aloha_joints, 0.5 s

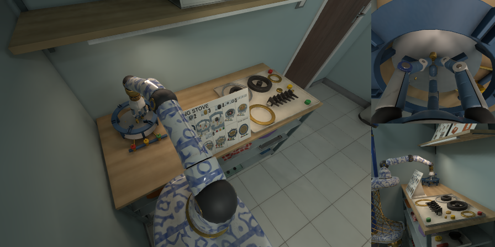R joints 2 73 21 44 -23 62 -161, 711 70 858, 7 1 -100, -99 8 -7, 8, tips 0 -12 146, 10 6 147, -10 6 147. Torso joints 582. Base. Camera 7 117 1599, 55 -28 -79, -46 -89 0
[0.028, 1.267, 0.369, 0.774, -0.396, 1.082, -2.811, 0.06, 0.000, -0.012, 0.146, 0.010, 0.006, 0.147, -0.010, 0.006, 0.147, 0.582, 0.000, 0.000, 0.000]

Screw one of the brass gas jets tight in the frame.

[0.026, 1.282, 0.370, 0.761, -0.402, 1.079, -2.837, 0.06, 0.000, -0.013, 0.147, 0.010, 0.006, 0.147, -0.010, 0.006, 0.147, 0.582, 0.000, 0.000, 0.000]
